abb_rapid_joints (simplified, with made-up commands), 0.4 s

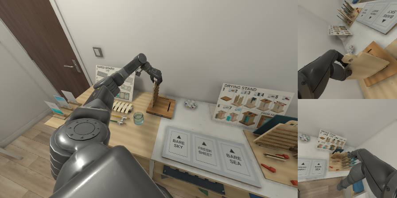R joints 125 39 -70 80 -95 108 -140, 462 -225 630, 0 0 -100, 100 0 0, 96, tips 15 -12 123, 21 106 124, 4 106 125, -13 107 122, -28 104 102. L joints 63 58 -43 53 100 -75 -83, 562 497 237, 28 9 -96, -45 89 -5, 4, tips 15 -35 124, 24 -54 126, 6 -55 125, -10 -43 57, -21 -40 53. Torso joints 391. Base. Head 46 42. Camera 51 62 670, 52 53 -67, 72 -70 0
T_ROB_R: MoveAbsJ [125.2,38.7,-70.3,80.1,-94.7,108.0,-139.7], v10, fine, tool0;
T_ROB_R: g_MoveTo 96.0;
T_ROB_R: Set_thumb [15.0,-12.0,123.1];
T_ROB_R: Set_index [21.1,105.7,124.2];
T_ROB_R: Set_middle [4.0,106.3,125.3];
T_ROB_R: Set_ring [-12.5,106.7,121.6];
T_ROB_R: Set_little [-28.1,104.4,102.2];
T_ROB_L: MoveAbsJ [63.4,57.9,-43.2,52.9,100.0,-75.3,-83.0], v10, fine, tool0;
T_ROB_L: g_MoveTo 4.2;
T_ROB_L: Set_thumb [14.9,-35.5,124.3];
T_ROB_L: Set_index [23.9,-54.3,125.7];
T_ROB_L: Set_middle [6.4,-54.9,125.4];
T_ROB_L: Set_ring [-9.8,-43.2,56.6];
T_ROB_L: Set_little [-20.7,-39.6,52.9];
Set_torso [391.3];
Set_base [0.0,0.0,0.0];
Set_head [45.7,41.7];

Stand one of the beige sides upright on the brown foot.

T_ROB_R: MoveAbsJ [125.3,38.7,-70.3,80.1,-94.7,108.0,-139.7], v10, fine, tool0;
T_ROB_R: Set_thumb [14.9,-12.0,123.1];
T_ROB_L: MoveAbsJ [61.3,60.6,-45.1,57.1,102.8,-71.8,-82.6], v50, fine, tool0;
T_ROB_L: g_MoveTo 0.0;
T_ROB_L: Set_thumb [15.9,-51.1,119.2];
T_ROB_L: Set_index [22.3,-46.8,122.2];
T_ROB_L: Set_middle [5.3,-48.4,122.1];
T_ROB_L: Set_ring [-10.0,-43.0,56.0];
T_ROB_L: Set_little [-20.2,-39.7,53.1];
Set_base [0.1,0.0,0.0];
Set_head [45.6,41.7];
